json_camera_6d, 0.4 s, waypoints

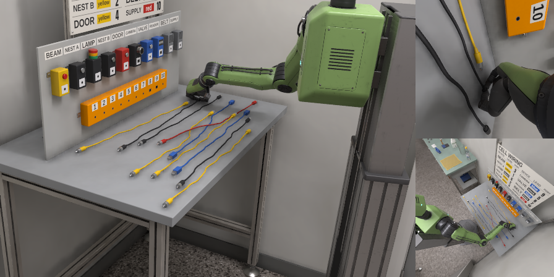R -30 -159 2051, 26 48 84, -90 -20 39, 2, tips 18 35 105, 19 60 107, 6 43 72, -10 40 64. Base. Camera 676, 6 -92 -40
{"arm": {"position": [-0.030, -0.159, 2.051], "rotation": [-0.349, 0.857, -0.378, -0.901, -0.196, 0.386], "gripper": 0.002, "thumb": [0.018, 0.035, 0.105], "index": [0.019, 0.060, 0.107], "middle": [0.006, 0.043, 0.072], "ring": [-0.010, 0.040, 0.064]}, "base": [0.000, 0.000, 0.000]}

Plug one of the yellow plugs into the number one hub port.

{"arm": {"position": [-0.028, -0.154, 2.052], "rotation": [-0.344, 0.858, -0.382, -0.902, -0.188, 0.389], "gripper": 0.000, "thumb": [0.020, 0.052, 0.096], "index": [0.022, 0.043, 0.098], "middle": [0.006, 0.043, 0.066], "ring": [-0.010, 0.040, 0.059]}, "base": [0.000, 0.000, 0.000]}
